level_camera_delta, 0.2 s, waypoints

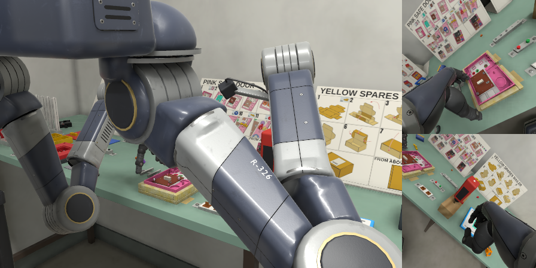R 157 251 622, 0 100 0, 42 0 91, 4, tips 18 33 106, 18 61 108, 6 44 74, -10 40 66, -21 39 59. L -143 351 950, -3 100 -5, -57 -5 -82, 90, tips 15 5 124, 21 -98 126, 4 -101 126, -12 -102 122, -28 -100 104. Base. Camera 428, 0 27 96, 100 1 0

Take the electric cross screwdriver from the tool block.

R500500500500500500501t500499500i500500500m500500500r500501500l500500500 L485461478500500500484t500492500i500506499m500508500r500508500l500507503 B500500500
